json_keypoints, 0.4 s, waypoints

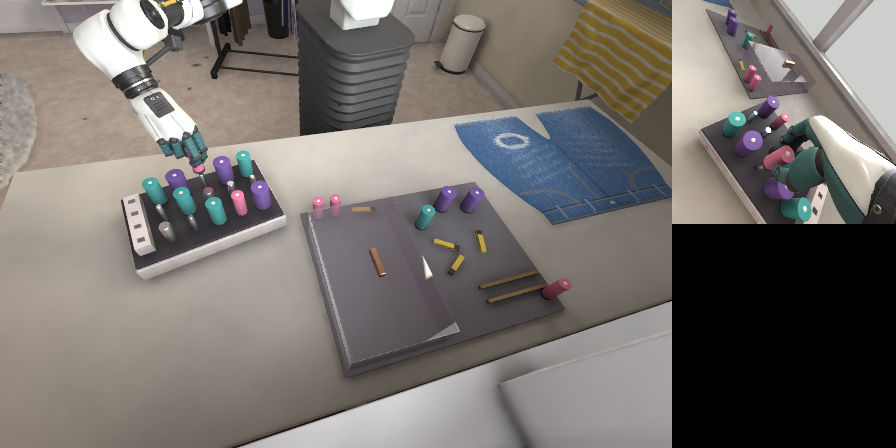R 441 -645 150, 1 1 -100, 91 41 1, 16, tips 15 31 124, 23 65 125, 6 60 125, -10 43 56, -22 41 51. Base. Camera 1000 -625 621, -49 31 -82, 45 89 8
{"arm": {"points": [440.4, -645.9, 269.6, 424.7, -651.9, 149.4, 457.7, -637.1, 149.8], "thumb": [15.2, 31.4, 123.9], "index": [23.3, 64.8, 125.4], "middle": [5.5, 60.2, 124.6], "ring": [-9.9, 43.5, 55.6], "little": [-21.8, 41.4, 50.7]}, "base": [0.0, 0.0, 0.000]}

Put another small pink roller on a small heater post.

{"arm": {"points": [440.5, -645.7, 220.0, 431.6, -648.6, 99.9, 451.6, -639.5, 100.2], "thumb": [16.1, 34.8, 122.9], "index": [23.1, 62.1, 124.4], "middle": [5.9, 59.5, 124.1], "ring": [-10.0, 43.7, 55.4], "little": [-21.4, 41.4, 50.7]}, "base": [0.1, 0.0, 0.000]}
